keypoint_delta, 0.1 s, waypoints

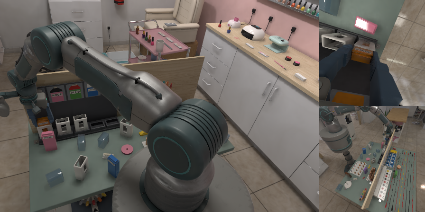R -468 754 733, -2 100 3, -91 0 -42, 49. Base. Camera 878, 7 63 77, 99 -12 0

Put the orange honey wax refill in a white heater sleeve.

R500501500508500504490500496 B500500500
